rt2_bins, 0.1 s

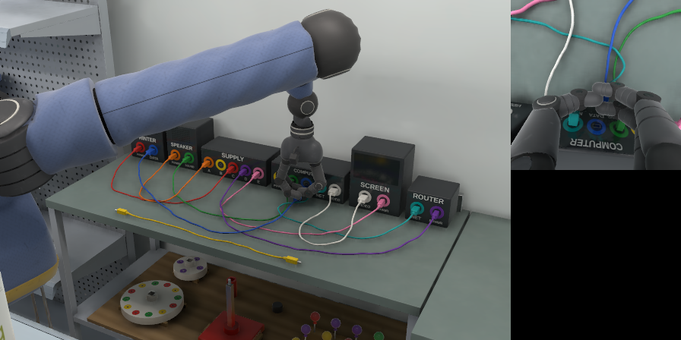R 832 -269 31, 1 1 -100, -30 95 1, 0, tips 0 -1 156, 15 3 160, -15 11 154. Base. Camera -396 -1181 824, 68 60 -42, 65 -76 -2

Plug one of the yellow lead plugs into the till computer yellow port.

0 128 128 129 128 128 128 255 128 128 128 128 128 128 128 127 128 128 128 128
